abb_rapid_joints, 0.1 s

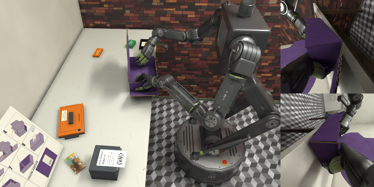R joints 26 30 -26 99 64 -59 -87, 546 -128 840, 70 9 -71, -12 99 0, 9, tips 15 38 122, 21 62 125, 4 62 125, -13 61 122, -28 60 110. L joints 17 29 -33 110 26 -44 -56, 530 108 830, 80 13 -58, -17 99 -1, 0, tips 14 -39 124, 21 -54 125, 4 -53 125, -12 -52 122, -28 -52 110. Torso joints 394. Base. Camera 379 1097 1711, 10 -73 -68, -99 -11 -2
T_ROB_R: MoveAbsJ [26.1,30.0,-25.6,99.0,63.7,-58.7,-87.3], vmax, fine, tool0;
T_ROB_R: g_MoveTo 9.2;
T_ROB_R: Set_thumb [15.3,37.8,122.2];
T_ROB_R: Set_index [20.9,62.0,125.0];
T_ROB_R: Set_middle [4.3,61.9,124.7];
T_ROB_R: Set_ring [-12.7,61.0,122.2];
T_ROB_R: Set_little [-28.0,60.5,109.6];
T_ROB_L: MoveAbsJ [17.3,29.0,-33.5,110.4,26.2,-44.3,-56.3], vmax, fine, tool0;
T_ROB_L: g_MoveTo 0.0;
T_ROB_L: Set_thumb [14.3,-39.0,123.5];
T_ROB_L: Set_index [20.8,-53.8,124.8];
T_ROB_L: Set_middle [4.4,-53.1,125.0];
T_ROB_L: Set_ring [-12.4,-52.4,121.8];
T_ROB_L: Set_little [-28.3,-52.0,109.6];
Set_torso [394.4];
Set_base [0.0,0.0,0.0];

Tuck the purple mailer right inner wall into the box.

T_ROB_R: MoveAbsJ [26.1,30.0,-25.4,98.8,64.2,-58.5,-87.8], vmax, fine, tool0;
T_ROB_R: g_MoveTo 0.0;
T_ROB_R: Set_thumb [18.8,61.3,111.7];
T_ROB_R: Set_index [20.0,48.6,119.9];
T_ROB_R: Set_middle [4.3,54.0,121.7];
T_ROB_R: Set_ring [-12.3,55.5,120.5];
T_ROB_R: Set_little [-27.9,59.3,109.5];
T_ROB_L: MoveAbsJ [16.0,28.9,-33.6,109.6,24.4,-41.5,-57.1], vmax, fine, tool0;
T_ROB_L: Set_thumb [14.7,-44.5,121.8];
T_ROB_L: Set_index [20.7,-52.3,124.3];
T_ROB_L: Set_middle [4.4,-51.5,124.4];
T_ROB_L: Set_ring [-12.2,-50.6,120.7];
T_ROB_L: Set_little [-27.8,-51.4,109.4];
Set_base [0.0,-0.1,0.0];
